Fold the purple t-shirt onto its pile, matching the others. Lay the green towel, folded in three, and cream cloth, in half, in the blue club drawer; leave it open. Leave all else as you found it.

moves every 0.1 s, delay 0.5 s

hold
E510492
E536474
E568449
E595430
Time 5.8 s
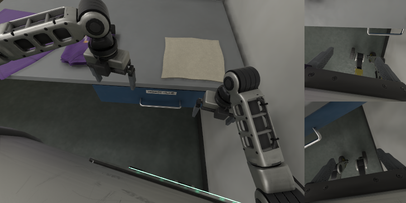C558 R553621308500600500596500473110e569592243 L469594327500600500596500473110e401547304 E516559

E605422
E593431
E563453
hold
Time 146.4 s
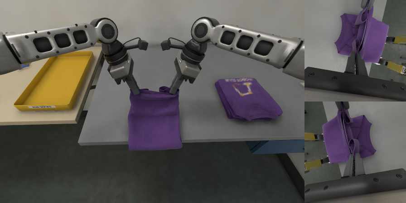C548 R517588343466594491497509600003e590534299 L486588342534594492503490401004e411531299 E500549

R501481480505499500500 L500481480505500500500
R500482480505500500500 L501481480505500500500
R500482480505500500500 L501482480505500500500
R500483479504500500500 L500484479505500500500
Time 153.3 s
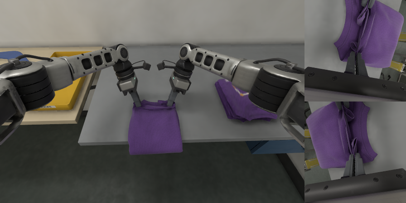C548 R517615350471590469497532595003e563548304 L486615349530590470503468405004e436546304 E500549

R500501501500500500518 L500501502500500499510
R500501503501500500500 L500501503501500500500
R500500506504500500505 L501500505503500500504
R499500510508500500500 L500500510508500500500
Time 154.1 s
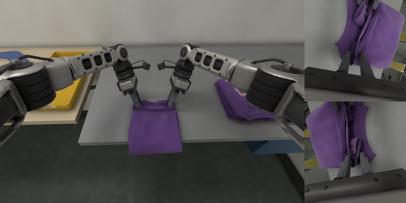C548 R517616351471591469497532595029e562548304 L486616350531591471502469405029e437547304 E500549

R500498509508500500515 L500498510509500500515
R500488507509500500500 L500488507509500500500
R501479503511500501523 L499479502510500500508
R503478493512500502500 L496478493512500499500
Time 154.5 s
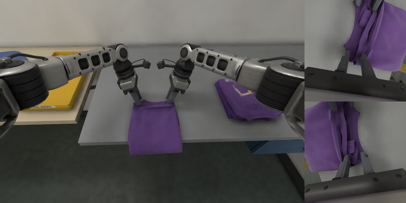C548 R517616356471594484498516599029e567546304 L485616355530594486503484401029e432545304 E500549

R506483483512499503532 L495483483513500498508
R507486479513499503500 L494485479513501497500
R506485479513499504520 L494486478513501497508
R506485478513499504500 L495486478513501497500
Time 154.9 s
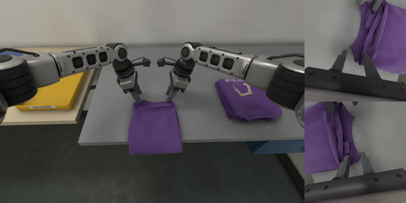C548 R516612359471596495498504600029e571545303 L485613358530595497503496400053e429543304 E500549

R507486478513499504508 L495486477512501497509
R507486478512499504500 L494485478513501497500
R506487480511499503500 L494486480512501497500e476494483
R503491487507499502500e514496488 L497492487507501498500e486496490
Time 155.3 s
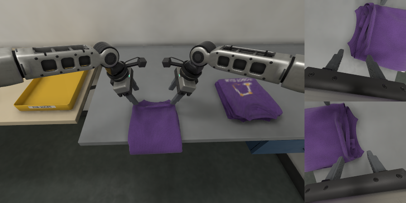C548 R519605352467593514497485599069e588541298 L483605351533593516503516401069e413537299 E500549

hold
hold
hold
R500501500500500500500
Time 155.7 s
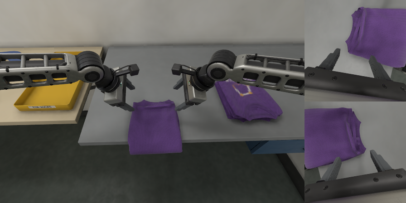C548 R522599343462587531498466594077e603539289 L480598342537587534503535406077e400534292 E500549

hold
R500500500 B495500500
B483500500
B469500500
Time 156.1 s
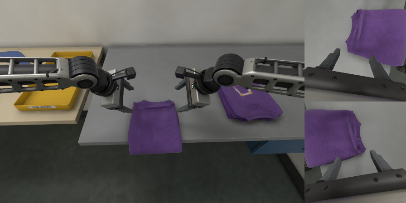C548 R523597341460585534498462592077e606538286 L480597340538585537503539408077e396533289 E500549

B462500500
B467500501
B482500501
hold
hold
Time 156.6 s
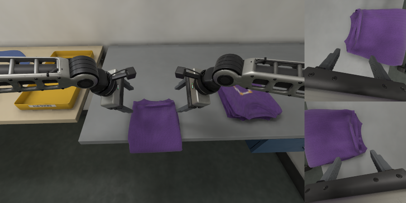C549 R523597341460585534498462592077e606538285 L480598340538585536503538408077e396533288 E500549

hold
L500499499
hold
hold
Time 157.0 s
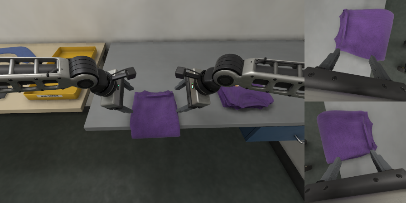C548 R523597341460585535498461592077e606538287 L480597340538585537503539408077e396533290 E500549

R498503490507500500504 L503503490507500500504
R496505479514500501508 L507505479514500500508
R495504473517499501500 L508505473517501500500
R495504474517499501504 L509504474517501500504
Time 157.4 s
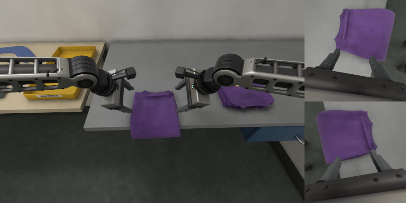C548 R523597341460585534498462592077e606538286 L480597340538585536503538408077e396533289 E500549

R494504475517500501500 L508504475517500500500
R495504475517500501505 L509504476517500499504
R495503475517499501500 L509504475517501499500
R495504476517499501500 L508504476517501500500
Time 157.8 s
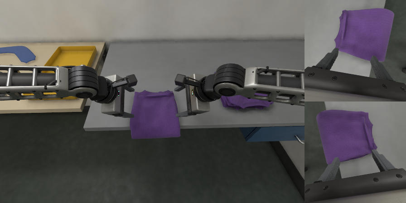C548 R522598337460581543498453588085e609540283 L481598335538581545502547412085e395536287 E500549

R497510482517500501500 L505509482517500500500
R499516488517500501500 L502516489516500500500
R500519491516500500500 L500519492516500500500e507524489
R500518491516500500500 L500519491516500501500
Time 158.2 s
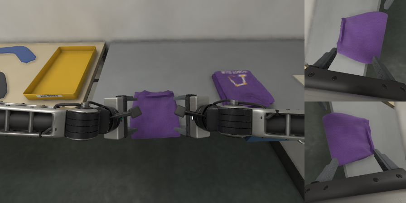C548 R519600324458565563498430571094e612552274 L486600323539565565502570429093e394550282 E500549

R500518491517500500500 L501518490517500501500
R500518491517500500500e492519488 L500518491517500500500
R500519491516500500500 L500519490516500500500
R500518490516500501500 L500519490516500500500
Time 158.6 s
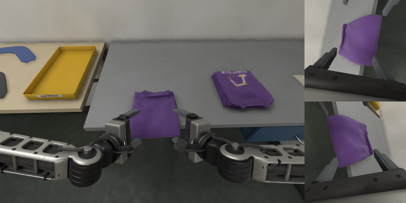C548 R519604317457550576499416554094e612561267 L487604316539550577502584445093e396560278 E500549

R500518489516500500500 L501518490516500500500
R500517491515500500500 L501517492515500501500
R499511504510499500500 L500511503509500501500
R499504517504499500500 L499504517504500500500e505498507
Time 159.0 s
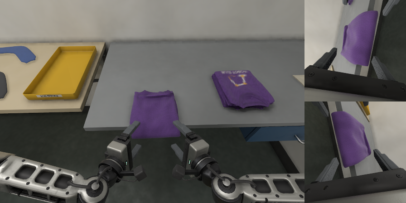C548 R519613313457530585499406533094e609570260 L487613312538530587501595467093e400570273 E500549

R499500524502500500500 L499500524e503494511
R500500524 L500500524501500500500e503495510
R500500524501500500500 L500500524501500500500
R500500523 L499500523501500500500
